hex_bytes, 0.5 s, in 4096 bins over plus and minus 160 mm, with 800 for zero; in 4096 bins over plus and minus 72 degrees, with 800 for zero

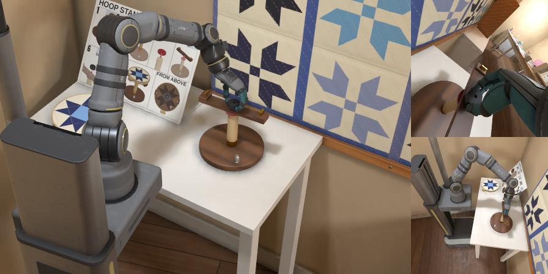R 99 1240 1552, -1 100 1, 75 1 -66, 29, tips 12 16 105, 20 59 105, 5 58 105. Base. Camera 1425, 1 66 75, 100 -1 0

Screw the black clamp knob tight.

8017E98027F6803E45D36800800800800800800800800800800800800
